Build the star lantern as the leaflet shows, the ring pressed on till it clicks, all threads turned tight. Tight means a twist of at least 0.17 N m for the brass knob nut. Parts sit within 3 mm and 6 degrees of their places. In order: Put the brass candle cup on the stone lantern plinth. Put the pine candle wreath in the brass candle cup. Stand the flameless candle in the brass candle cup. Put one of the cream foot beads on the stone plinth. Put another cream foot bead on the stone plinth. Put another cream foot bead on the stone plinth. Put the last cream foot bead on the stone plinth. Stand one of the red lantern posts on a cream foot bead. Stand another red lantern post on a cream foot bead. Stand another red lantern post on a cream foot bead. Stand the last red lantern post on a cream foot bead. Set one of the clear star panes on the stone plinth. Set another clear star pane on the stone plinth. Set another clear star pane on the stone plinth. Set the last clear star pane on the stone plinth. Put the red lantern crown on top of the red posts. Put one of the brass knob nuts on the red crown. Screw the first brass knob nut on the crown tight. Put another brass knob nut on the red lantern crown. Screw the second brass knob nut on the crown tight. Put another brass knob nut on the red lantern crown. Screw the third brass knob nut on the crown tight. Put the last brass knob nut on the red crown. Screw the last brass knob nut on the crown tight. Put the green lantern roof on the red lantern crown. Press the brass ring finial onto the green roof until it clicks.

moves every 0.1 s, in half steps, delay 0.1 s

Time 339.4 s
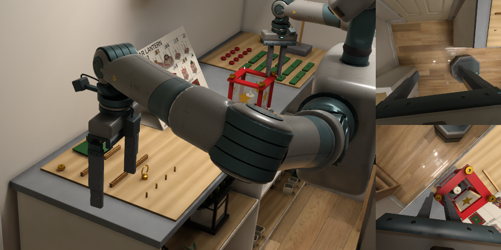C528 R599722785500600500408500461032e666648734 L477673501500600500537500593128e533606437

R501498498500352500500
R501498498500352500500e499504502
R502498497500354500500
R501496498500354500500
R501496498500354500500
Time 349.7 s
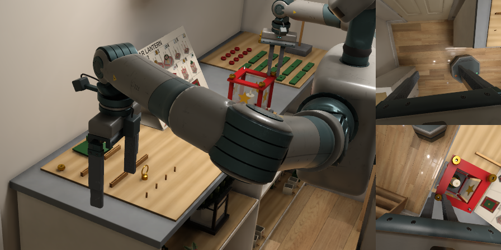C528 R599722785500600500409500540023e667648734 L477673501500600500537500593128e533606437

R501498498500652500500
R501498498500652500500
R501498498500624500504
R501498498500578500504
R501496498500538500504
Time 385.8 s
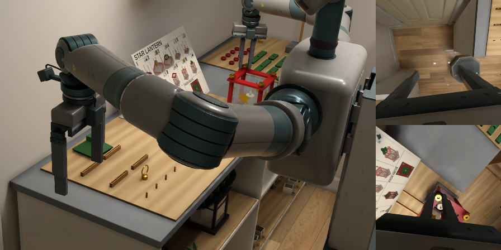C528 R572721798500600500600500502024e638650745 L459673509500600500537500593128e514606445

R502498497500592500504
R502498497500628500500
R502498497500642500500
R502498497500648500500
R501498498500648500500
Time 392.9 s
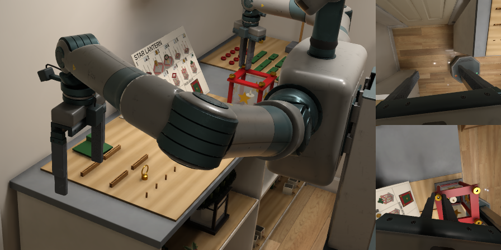C528 R572721798500600500552500415022e638650745 L459673509500600500537500593128e514606445

R501496498500652500500
R501496498500652500500
R501496498500652500500
R501496498500650500500
R501496498500650500500
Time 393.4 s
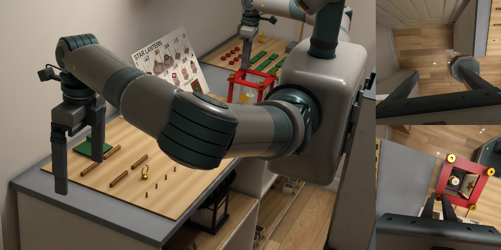C528 R572722798500600500449500414022e638650745 L459673509500600500537500593128e514606445

R501496498500650500500
R501496498500652500500
R501496498501652498500
R501496498501652498500
R501496498501650498500
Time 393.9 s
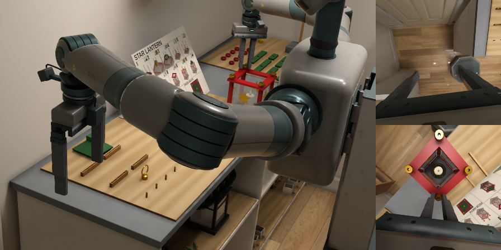C528 R572722798500600500400500503022e638650745 L459673509500600500537500593128e514606445

R501496498500652500500
R502496497500652500500
R502496497500654500500e497494500 Le499500502
R501498498500652500493
R501498498500632500500
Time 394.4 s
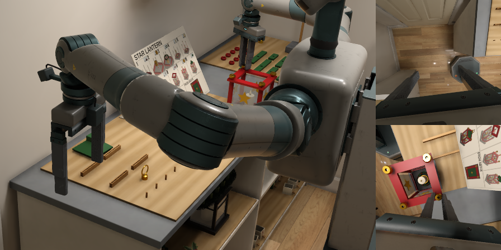C528 R572721798500600500451500587023e638650745 L459673509500600500537500593128e514606444

R501498498500594500504
R501498498500546500500
hold
hold
hold
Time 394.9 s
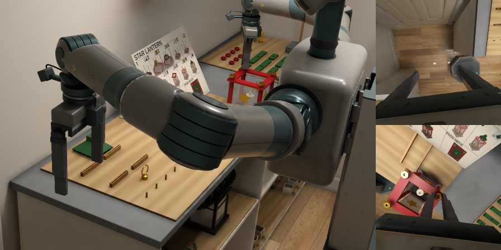C528 R572721798500600500500500600023e638650745 L459673509500600500537500593128e514606444

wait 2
R501498498500520500500
R501498498500536500500
R501498498500536500500
R501498498502520501504
hold
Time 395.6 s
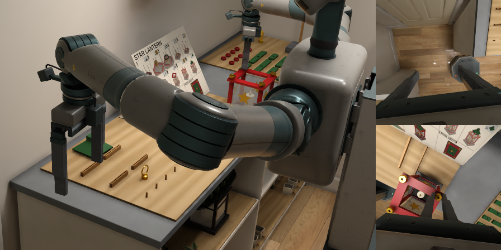C528 R572721798500600500516500599022e638650745 L459673509500600500537500593128e514606444

hold
R502498497500502500500
hold
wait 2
R502498497500500500510
R502498497500500500509
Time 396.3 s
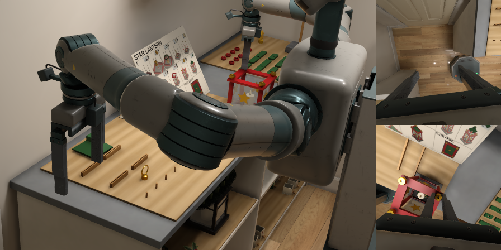C528 R572721798500600500517500599031e638649745 L459673509500600500537500593128e514606444

hold
R501498498
R501482498
R500454497
R483438476500492500500
R453442440500480500500
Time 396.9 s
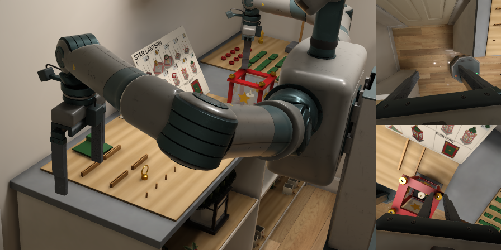C528 R572718798500600500517500599031e638649745 L459673509500600500537500593128e514606444

R423462407500466500515
R403482387500458500500
R397496379500454500500
R396502376500454500500
R397502375500454500500
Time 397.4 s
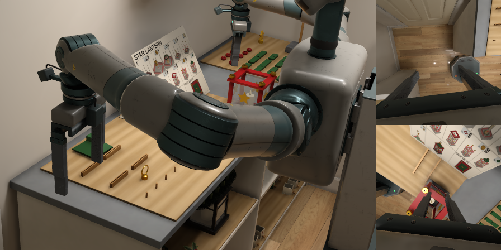C528 R555712779500600500492500600046e632651746 L459673509500600500537500593128e514606445

R397500375497454500500e425528512
R397502375497454500500e413530511
R396502376497452500500e404528509
R396504376500454500500
R395504378500454500500
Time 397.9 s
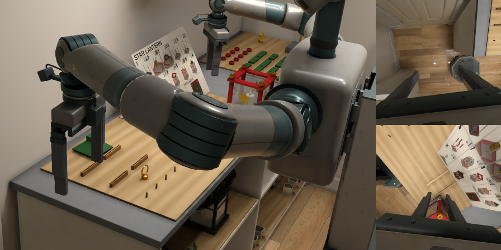C528 R533713754500600500459500591046e615657748 L459673509500600500537500593128e514606444

R392504378500456500500
R390508381499458502500
R386512386499460502500
R384518392499462502500
R379522398500466500500
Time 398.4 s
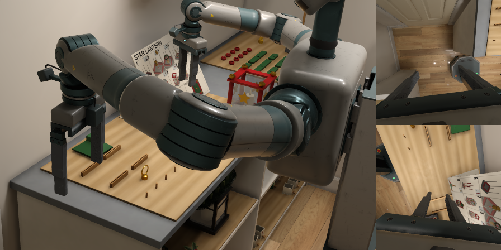C528 R510715729500600500434500575046e589665746 L459673509500600500537500593128e514606444

R375528403500470500500e358526455
R370532409499472502500e361522448
R368536415499476502500
R368540422499480502500
R367544430502484501500
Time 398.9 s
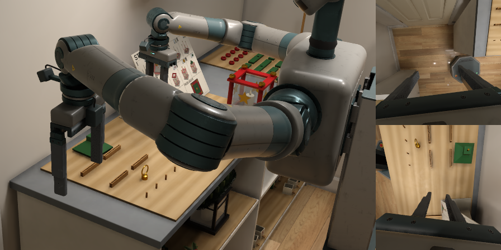C528 R483722710501600499419501559046e560670735 L458673509500600500537500593128e514606444

R364550437500486503500
R362554443500490503500
R363558452500494503500
R368558461
R387552470
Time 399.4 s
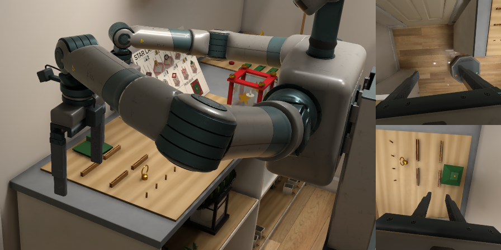C528 R455733697501600499415502552046e534673715 L458673509500600500537500593128e514607444

R415538479
R446524488
hold
R493504502
hold
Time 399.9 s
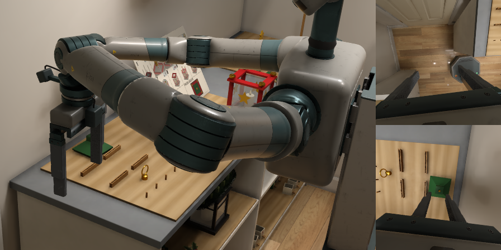C528 R440739693501600500415501552046e524672704 L458673509500600500537500593128e514607444

hold
hold
hold
hold
hold
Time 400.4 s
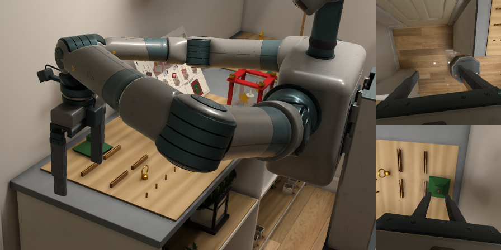C528 R440740693500600500415500552046e525673704 L458673509500600500537500593128e514607444

hold
hold
R503498502
R505500504
hold
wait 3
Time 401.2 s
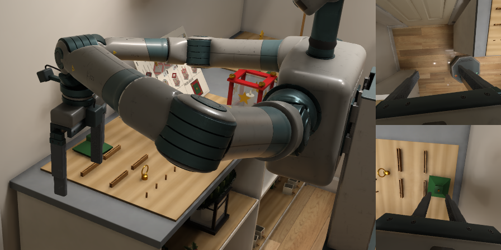C528 R440740694500600500415500552046e525673704 L458673509500600500537500593128e514607444

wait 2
R498518493500498500500
R494540485
R495560484
R497562490
R501552498
R503538500
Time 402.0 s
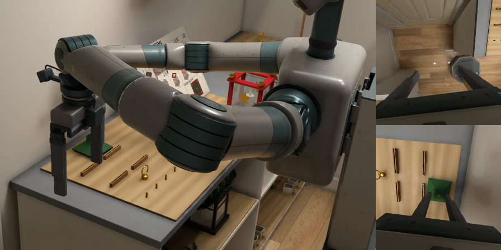C528 R438749692501600500414501552046e523677700 L458673509500600500537500593128e514607444

R504522501
hold
hold
hold
R503498500502500501479
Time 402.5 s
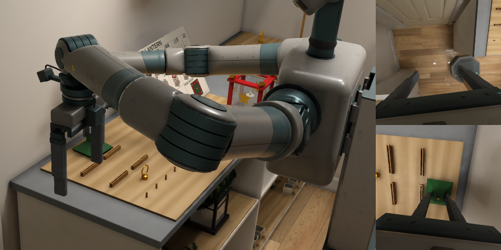C528 R439753692500600500414500552046e523679699 L458673509500600500537500593128e514607444

hold
hold
hold
R502498501500500500493
R502498501500500500504
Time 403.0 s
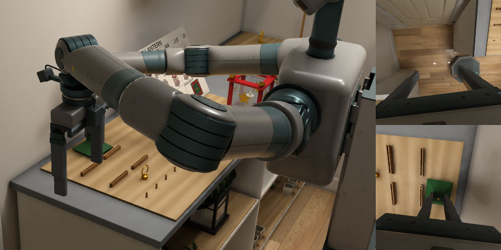C528 R439753692500600500414500552031e524679700 L458673509500600500537500593128e514607444

hold
hold
hold
R504498501
hold
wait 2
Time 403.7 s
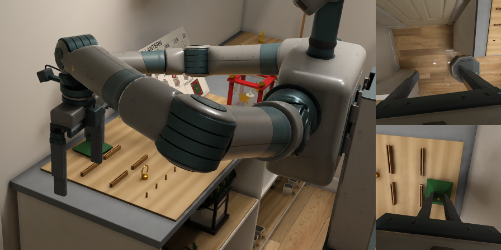C528 R438753692500600500414500552031e524679700 L458673509500600500537500593128e514607444

R510468503
R523438510
R554410525
R589400539
R620406551498498499500
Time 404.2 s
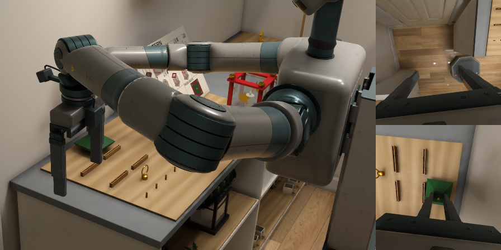C528 R443744694500600501414499552031e530675709 L458673509500600500537500593128e514607444

R635414557
R643424561
R645428562498498499500
R645428562
R646428563500496497500
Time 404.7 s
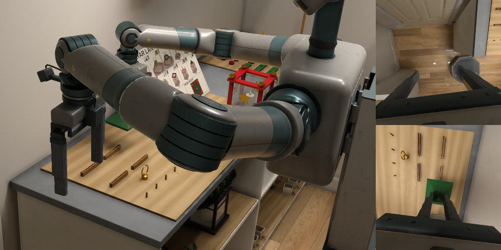C528 R470727705499600501414499550031e554671731 L459673509500600500537500593128e514607444

R645430565
R645434567
R644440572498498499500
R646444576
R645448580498498499500
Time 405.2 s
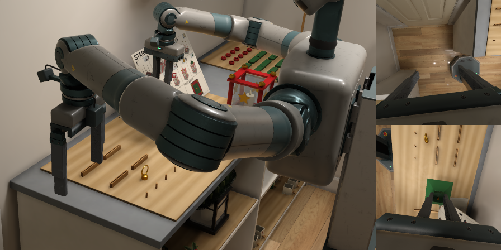C528 R499714719499600501413499549031e582664744 L459673509500600500537500593128e514607444

R643452583500498497500
R641458589500496497500
R638462592
R637468597
R636472598500498500500
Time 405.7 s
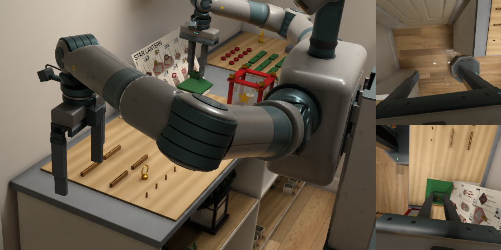C528 R528705737500600500412500547031e613656749 L459673509500600500537500593128e514607444

R634478602
R631482605500498500500
R630486606501498498500
R629486608
R629488605503498500500
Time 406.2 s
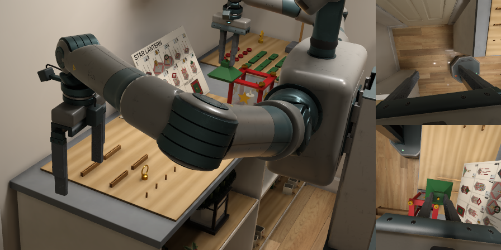C528 R555701759500600500411500546031e640646744 L459673509500600500537500593128e514606444

R625490603
R608500586503498500500e565478475
R582512567501498498500e543488480
R549520538
R524522518
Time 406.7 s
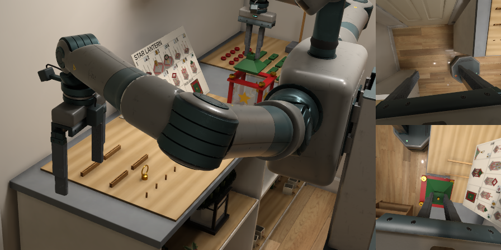C528 R578702778500600500410500544031e653641739 L459673509500600500537500593128e514606445

R508518503
R503514500
R502508497
hold
hold
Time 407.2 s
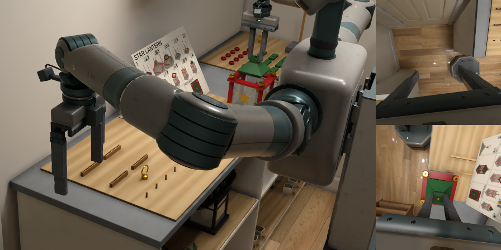C528 R579706779501600501410500544031e654641739 L459673509500600500537500593128e514606445

hold
hold
hold
R500496497
R499496494
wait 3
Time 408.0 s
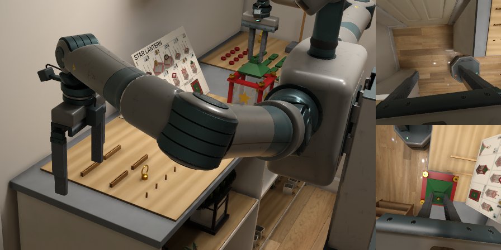C528 R578705778501600501410500544031e654641739 L459673509500600500537500593128e514606445

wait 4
R501500498
R501502498
hold
hold
R502502497
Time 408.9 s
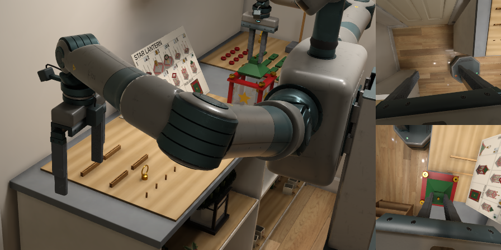C528 R578706778501600501410500544031e653641739 L459673509500600500537500593128e514606445

R502506497
R502508497
R501508498
R501510498
R501514498
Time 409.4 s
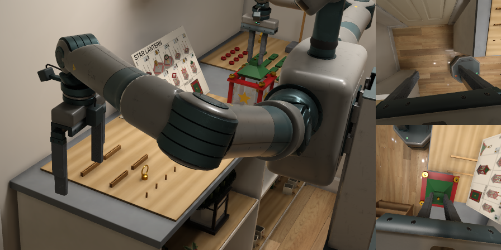C528 R578708778501600501410500544031e654641739 L459673509500600500537500593128e514606445

R501516498
R501516498
R501516498
R501514498
hold
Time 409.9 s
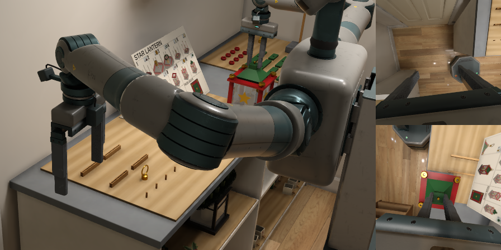C528 R578712778501600501410500544031e653641739 L459673509500600500537500593128e514606445

hold
hold
R502500497499502502510
R502500497499500502509
hold
R501498498500500500500
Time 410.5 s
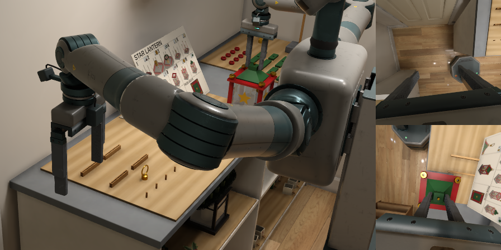C528 R578713778500600500410500544040e654641739 L459673509500600500537500593128e514606445

R501492498
R499466494500498500500
R491440485500490500500
R467432451500468500500
R440448415500444500500
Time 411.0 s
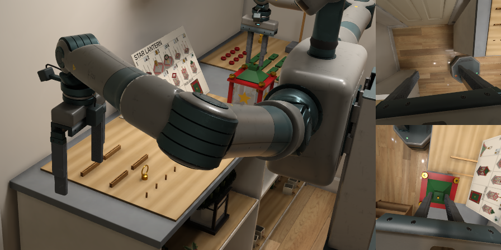C528 R577706776500600500408500540040e653641739 L459673509500600500537500593128e514606445

R417484385500424500500
R407516372500414500500
R402538368500410500500
R404546367500410500480
R404548367499410502500
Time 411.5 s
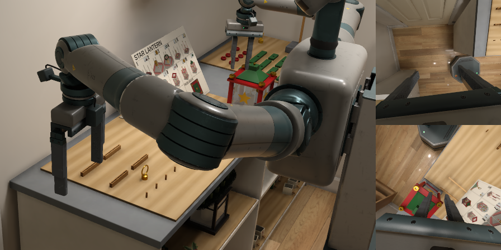C528 R558708751500600501402501482028e642646743 L459673509500600500537500593128e514606445

R405548365497410500500e399548528
R404548367497410500500
R404548367497410500500
R405546368499410502500
R406548366499410502500
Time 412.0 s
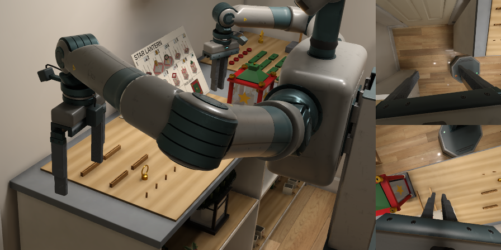C528 R538718724500600500433500426020e619657748 L459673509500600500537500593128e514606445

R405546368499412502500
R405548368499412502500e344560482
R404548367499410502500e340554472
R404548367500410500500
R405546368500410500500
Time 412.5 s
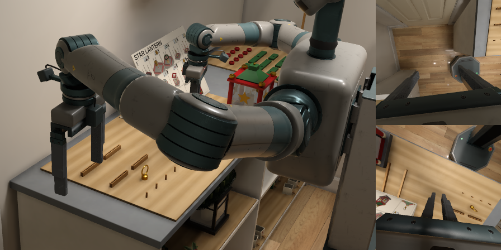C528 R517728697500600500491500400020e587669745 L459673509500600500537500593128e514606444

R405548368499412502500
R405546368499410502500
R404546369499412502500
R409546373499414502500
R415542381499418502500
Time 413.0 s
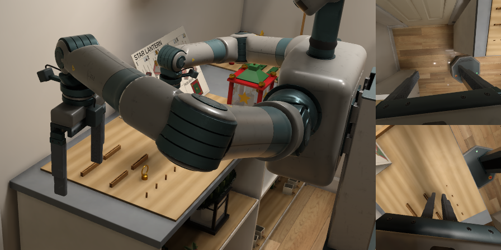C528 R497739670501600500552499415020e556679730 L458673509500600500537500593128e514607444

R431534403499434502500
R450524431499452502500
R472514461499472502500
hold
hold
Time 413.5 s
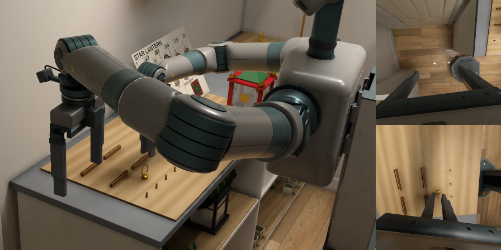C528 R487744655501600500578499437020e542682719 L458673509500600500537500593128e514607444

hold
hold
hold
hold
hold
hold
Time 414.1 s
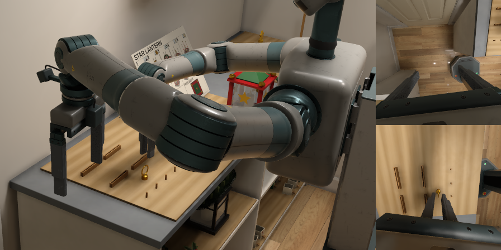C528 R487744655501600500578499437020e542682719 L459673509500600500537500593128e514607444

hold
R503498502
R505498504
hold
hold
R503500502
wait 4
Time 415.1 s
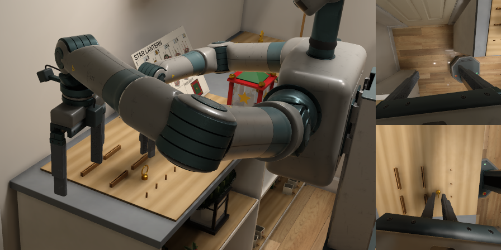C528 R487744656501600500578499437020e543682720 L458673509500600500537500593128e514607444

hold
R499514494502488501500
R496532489502478501500
R495552486502476501500
R496560492502482501500
R498562496
R503556500499496502500
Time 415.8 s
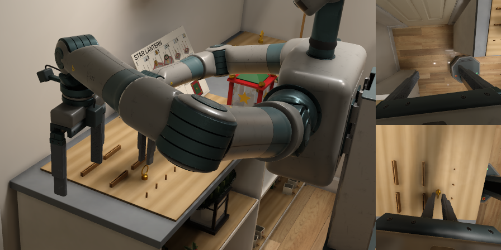C528 R486752654500600501585500447020e542686717 L458673509500600500537500593128e514607444

R503544500
R503530500
R503518500
hold
hold
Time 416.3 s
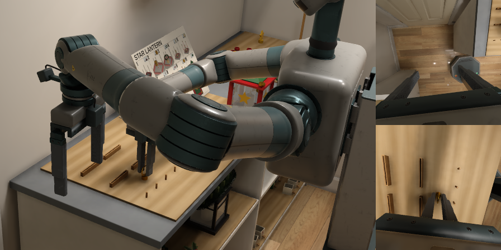C528 R486760654500600500585500448020e543689716 L459673509500600500537500593128e514607444

hold
R503498502500500500480
hold
hold
R502498501
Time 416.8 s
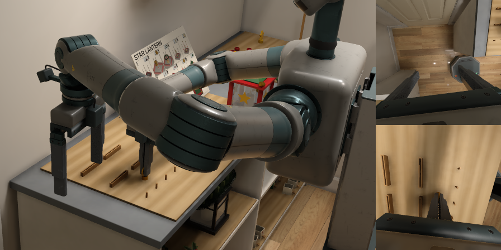C528 R486761654500600500585500448003e544689716 L458673509500600500537500593128e514607444

hold
hold
R513474515
R529450535
R553432569500498500500
R573428598
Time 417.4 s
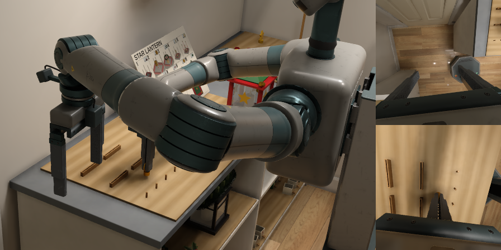C528 R489755658499600500585501448003e547686721 L458673509500600500537500593128e514607444

R589430617
R595432625500498500500
R597436626e629436582
R599438627501498498500
R597438629501498498500
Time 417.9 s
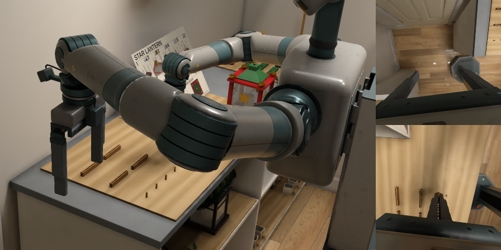C528 R508741683499600500586501449003e572674739 L459673509500600500537500593128e514607444

R597436629
R596436628500498497500
R597436626
R597436626500496500500
R597436626
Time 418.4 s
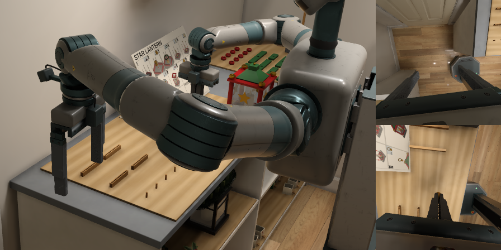C528 R527728710500600500587500451003e604661748 L459673509500600500537500593128e514607444

R596436628
R596436628501498498500
R596438628
R597438626501498498500
R597438626
